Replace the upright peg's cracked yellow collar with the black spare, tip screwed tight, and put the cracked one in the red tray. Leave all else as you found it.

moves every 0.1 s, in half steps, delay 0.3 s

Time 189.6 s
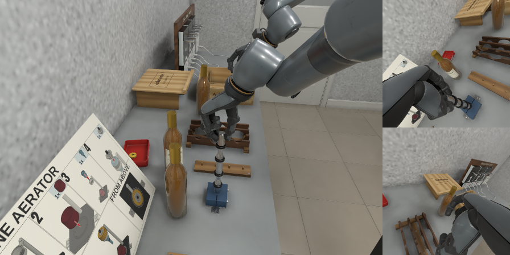C533 R540589468478597487454501589023t517519608i526574609m506544575r487540566e633501486 L520598390515598491582483445011t517467623i525440624m506440625r487458557e554503304

L501500502499564498500
L501500502498564501500i499510496
L500500500498564501500
L500500500499566498500
L500500500499566498500
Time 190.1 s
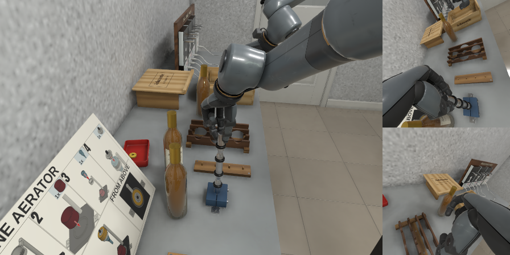C533 R540589468478597487454501589023t517519608i526574609m506544575r487540566e633501486 L520598390506599484536483408010t517467624i525441624m506440625r486457557e554503302

L502500499497566499500e493544511
L502500499497568499500
L502502499497570499500
L502502499497572499500
L502502499497576499500e498530548
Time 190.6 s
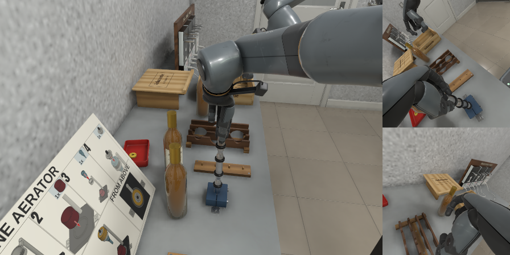C533 R540589468478597487454501589023t517519608i526574609m506544575r487540566e633501486 L520597390495599484475483405010t518467624i525440624m506440625r486457557e552515301

L502502499497578499500t501476490
L502502499497578499500e502514559
L502500499497578499500
L502500499497580499500
L502500499497578499500
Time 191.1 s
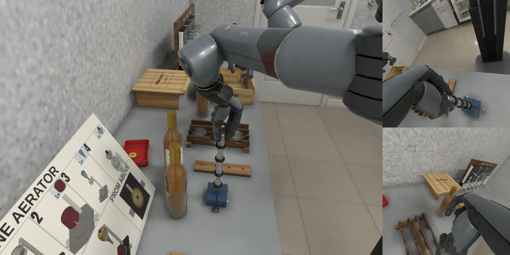C533 R540589468478597487454501589023t517519608i526574609m506544575r487540566e633501486 L520598390485599491419483444010t518467624i525440624m506440625r486457557e551525311

L502500499496578501500e510502552
L502500499496578501500
L502500499498578501500e509494541
L500500500498578501500
L500500500498580501500
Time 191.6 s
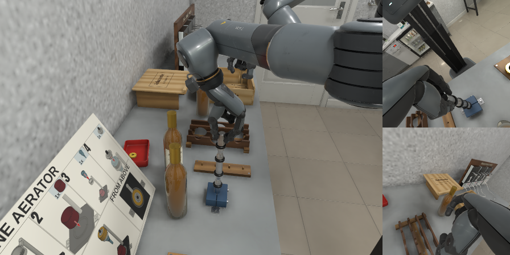C533 R540589468478597487454501589023t517519608i526574609m506544575r487540566e633501486 L520598390483598503402483513010t518467623i525440624m506440625r486457557e553527325

L500500500499582503500
L500500500497582503500e501486502
L500500500496568501500
L500500500498548501500t500479492i499509497m500510495
L500500500501526502500t499482494i499508498m500509496
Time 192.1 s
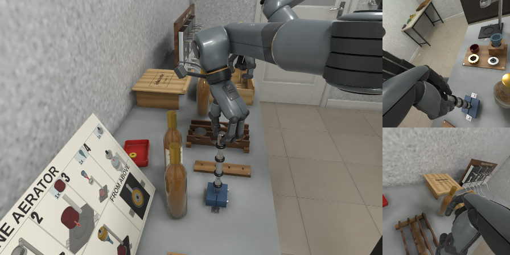C533 R540589468478597487454501589023t517519608i526574609m506544575r487540566e633501486 L519598390489598514438482577010t518467623i525440624m506440625r486457557e554526331

Lt499480492i499509497m500510495
L502500499t500482494i499508498m500510496
Lt500483494m500509496
Lt500487496i500505498m500507497
L503500501500498500500t500495499i500502499m500502499
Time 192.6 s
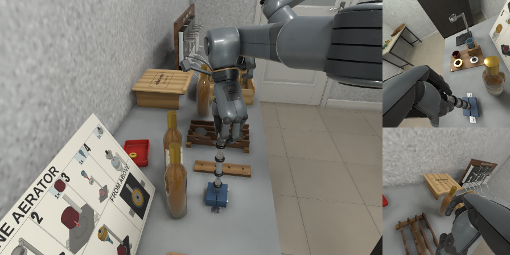C533 R540589468478597487454501589023t517519608i526574609m506544575r487540566e633501486 L519598390494598516465483592011t516467623i525440624m506439625r486457557e554524331

L503500501500494500500t500501500i500499500m500499500
L503500501500484500500t500501500i500499500
L503500501500470500500t500502500i500498500m500498500
L503500501500448500500t500502500i500498500m500497500e503504508
L502500499500426500500t500505500i501494500m500494500r500501502
L502500499501410502500t500508500i501490500m500491500r500501505
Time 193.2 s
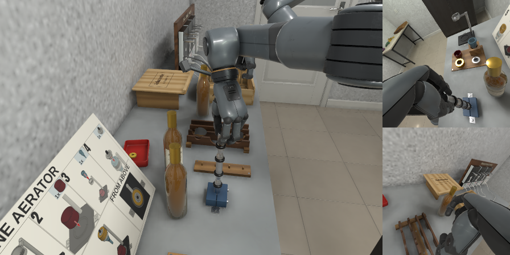C533 R540589468478597487454501589023t517519608i526574609m506544575r487540566e633501486 L519598390493599515459483590014t516469624i525438625m506438625r486457557e554525331

L502500499501400502500t501507500i501492500r500503507e494506477
L502500499500396500500i500496500m500496500r500502506
L500500500502394499500r500501505e488500449
L501500502502394499500
L500498500500394500500e488486432
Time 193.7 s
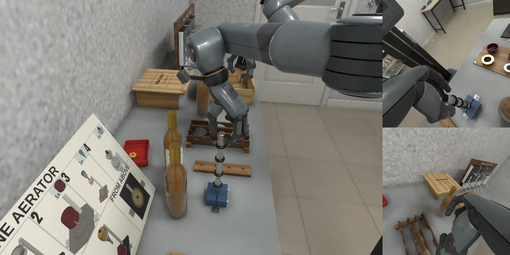C533 R540589468478597487454501589023t517519608i526574609m506544575r487540566e634501486 L520598390483598506410482540031t516476624i526429625m506429625r487459561e554527330

L500500500500394500500r500500501
L500500500501394502500
L500500500503394501500e499468428
L498500501503396501500
L498500501501404502500e506442464
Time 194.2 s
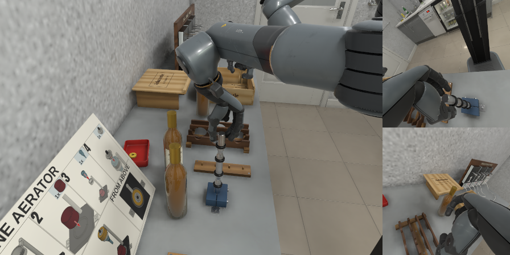C533 R540589468478597487454501589023t517519608i526574609m506544575r487540566e633500486 L520598390486598489419482444033t517478624i526428625m506428625r487460566e551525313

L499498503501410502500e510420488
L499498503503418501500e513416506
L500500500502426499500
L500500500502430499500
L499500498500430500500e511460519
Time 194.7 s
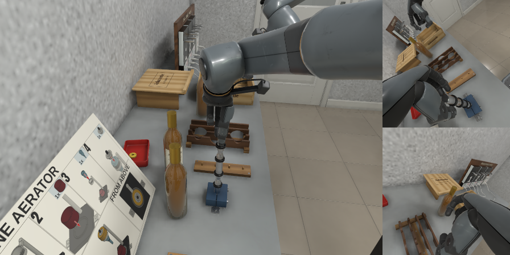C533 R540589468478597487454501589023t517519608i526574609m506544575r487540566e633501486 L520598390500598482499482402034t517478624i526428625m506428625r487460567e552511302

L499500498500428500500e498508490
L497500499501424502500e488544474
L495500498503414501500
L497500499503402501500
L501498502500396500500e495510540
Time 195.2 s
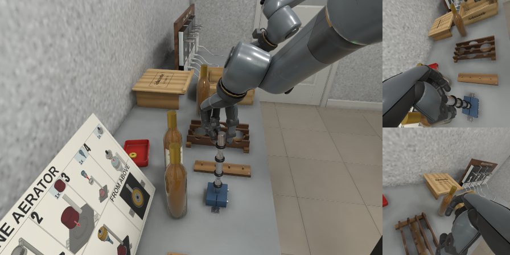C533 R540589468478597487454501589023t517519608i526574609m506544575r487540566e633501486 L520598391511598486561482423034t517478624i526428625m506428625r487460567e555499304

L501498502500394500500
L500500500500394500500e498510558
L499502498500392500500
L501500496500392500500e502518559
L502500495500394500500
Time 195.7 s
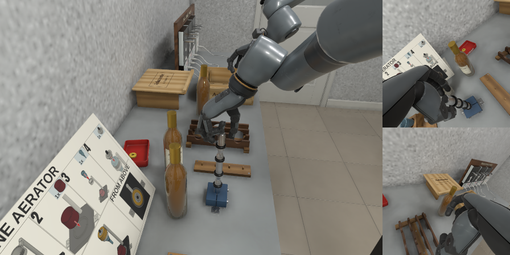C533 R540589468478597487454501589023t517519608i526574609m506544575r487540566e633501486 L520598391517598501598483502034t517478624i526428625m506428625r487460567e553506309

L504500499499400498500
L504500501499408498500e506524547
L502500499499426498500
L502500499500448500500e508500527
L501502497500470500500
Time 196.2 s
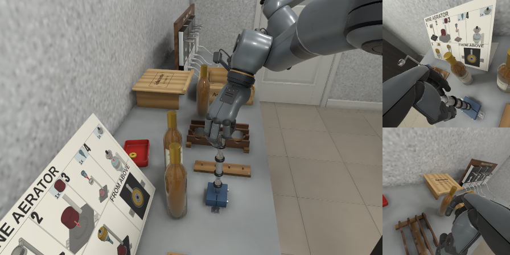C533 R540589468478597487454501589023t517519608i526574609m506544575r487540566e633501486 L519598390509598516552482584034t517478624i526428625m506428625r487460567e553512324

hold
L502498499
hold
Lt500499500i500501500m500502500
Lt500495500i500505500m500506500
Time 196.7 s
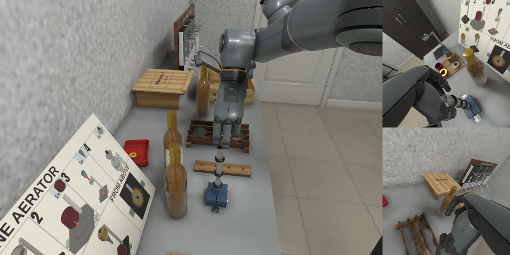C533 R540589468478597487454501589023t517519608i526574609m506544575r487540566e633501486 L519598390502598518511482598034t517478624i526428625m506428625r487460567e554513330

L500500500500502500500
L500500500500504500500t500495500i500505500m500506500
L500500500500506500500t500496500i500505500m500506500
L500500500500506500500t500496500i500505500m500506500
L499500498500504500500t500496500i500505500m500506500
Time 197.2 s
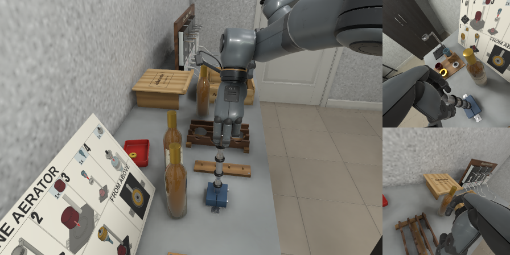C533 R540589468478597487454501589023t517519608i526574609m506544575r487540566e633501486 L520598390502598518513482598024t517474624i525432625m506433625r487460567e554513330

L500500500500506500500t500495500i500505500m500501500
L500500500500512500500t500495500i499506500m500500499
L499500503500522500500t500494498i500503499m500505498
L499500503500534500500t501487495i499507497m500510496r500500497
L499500503500554500500t502484494i499509496m500511496
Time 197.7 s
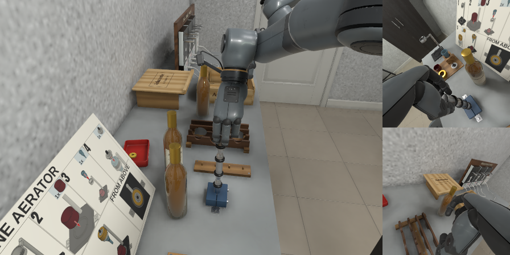C533 R540589468478597487454501589023t517519608i526574609m506544575r487540566e633501486 L520598390503598517517482597014t517469624i525438625m506439626r487460567e554513329

L499500503500572500500t502483494i499510496m500512495r500500497e498474471
L499500503500580500500t502480493m500512495r500500497
L499500503500580500500t502478491i499511496m500513494r500500497
L499498503502578499500t502477491r500500497
L497498503502578499500t500478491r500500497e499482456
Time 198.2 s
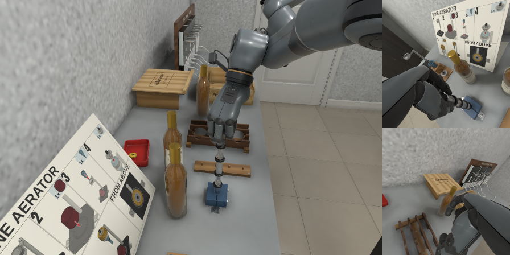C533 R540589468478597487454501589023t517519608i526574609m506544575r487540566e633501486 L520598390510599514556483581011t518467623i525440624m506440625r487460564e554509325

L498500505502578499500t497479492
L499500504500576500500r500499498
L499498504503560501500e501490468
L499500503500474500500t492480492i499513496m500509496r500499498
hold
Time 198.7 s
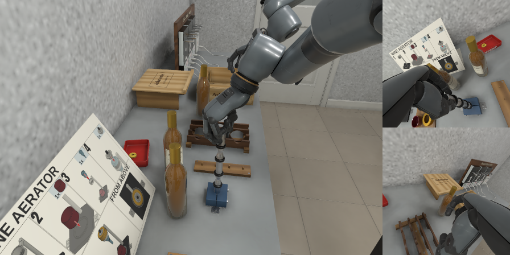C533 R540589467478597487454501589023t517519608i526574609m506544575r487540566e633501486 L520598390517598503596482521009t523466623i525439624m506442624r487460559e553505313

Lt491479492i499512496r500499499
hold
L500502500
L499500498500500500500
Lt492478491i499511496m500510495r500499500
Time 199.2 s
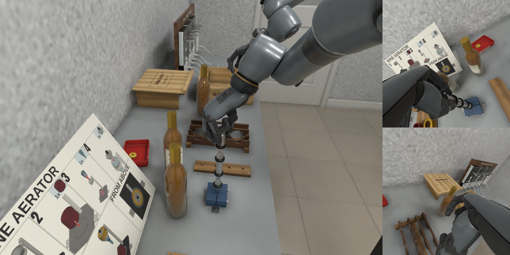C533 R540589468478597487454501589023t517519608i526574609m506544575r487540566e633501486 L520598390517599501597483518009t522466623i525440625m506442624r487458557e553505313

hold
Lt491478491
Lt495486495i500507497m500507497
Lt499497499i500502499m500502499
Lt500501500i500499500m500499500
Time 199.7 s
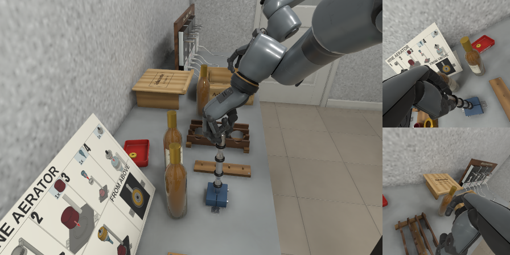C533 R540589468478597487454501589023t517519608i526574609m506544575r487540566e633501486 L520598390517599501597484518009t522466623i525440625m506442624r486457557e553505314

Lt500501500i500499500m500498500
Lt500501500i500498500m500497500
Lt500502500i500497500m500497500
Lt498507500i501493500m500491500r500501502
Lt496514500i501489500m500487500r500501505
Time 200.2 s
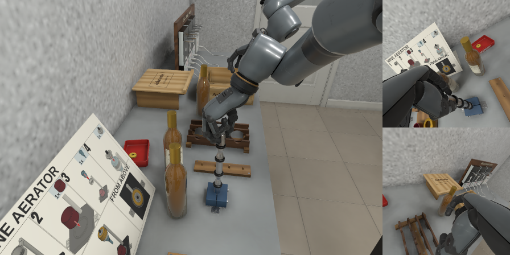C533 R540589468478597487454501589023t517519608i526574609m506544575r487540566e633501486 L520598390517599501597483518013t522469624i525438624m506441625r486457557e553505313

Lt496510500r500501505
Lt497505500r500501505
Lt498500500r500501505
Lr500501504
L500496500
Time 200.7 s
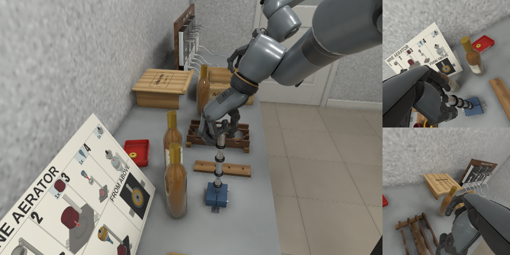C533 R540589468478597487454501589023t517519608i526574609m506544575r487540566e633501486 L520598390517599501597483518037t518481624i526427624m506427625r487458562e553505313

L501486502502500499500
L501472502
L500458500
L501448497
L504442492r500500501
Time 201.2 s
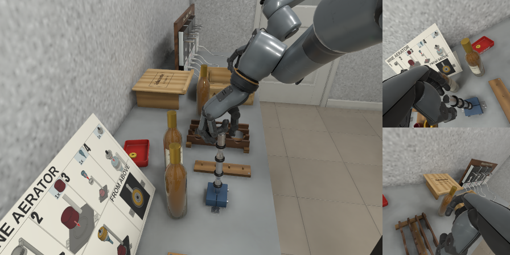C533 R540589468478597487454501589023t517519608i526574609m506544575r487540566e633501486 L520596390517599502597483518038t517480624i526426624m506426625r487459566e553504313

L509446478e511466472
L519464446e515464448
L527486418e519472423
L531504404e520484414
L531516404e523492417
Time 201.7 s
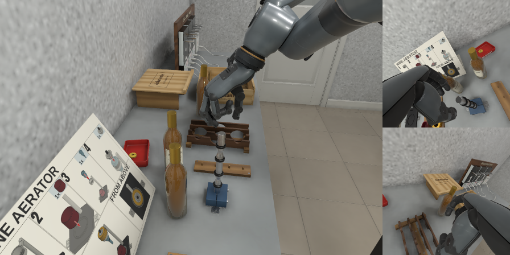C533 R540590468478597487454501589023t517519608i526574609m506544575r487540566e633501486 L521582387517599502597483518038t517480624i526426624m506426625r487459567e555497307

L527526416e521500429
L522530437e516508445
L513530465e506512470
L504526488e498512494
L499514498
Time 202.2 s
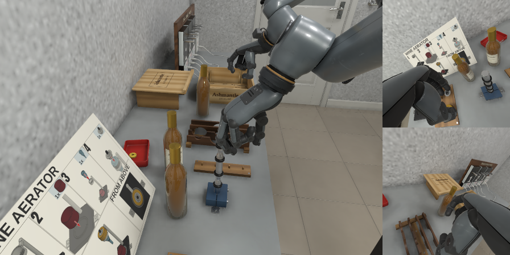C533 R540589467478597487454501589023t517519608i526574609m506544575r487540566e633501486 L529585362517599503597483518038t517480624i526426624m506426625r487459567e561493286

hold
hold
hold
hold
hold
hold
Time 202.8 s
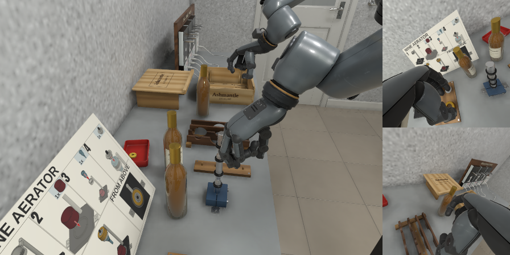C533 R540589468478597487454501589023t517519608i526574609m506544575r487540566e633501486 L530589359517598502597483518038t517480624i526426624m506426625r487459567e561495282

hold
hold
hold
hold
hold
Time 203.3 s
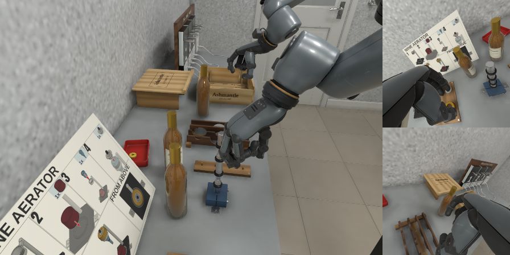C533 R540589468478597487454501589023t517519608i526574609m506544575r487540566e633501486 L530589359517598502597483518038t517480624i526426624m506426625r487459567e561495283

hold
hold
hold
hold
hold
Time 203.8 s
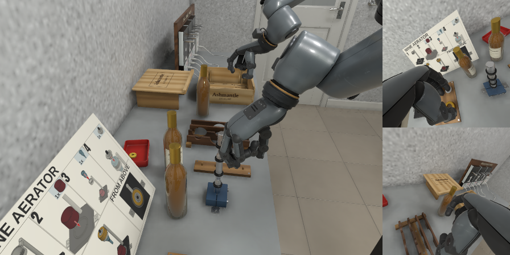C533 R540589468478597487454501589023t517519608i526574609m506544575r487540566e633501486 L530589359517598502597483518038t517480624i526426624m506426625r487459567e561495283

done
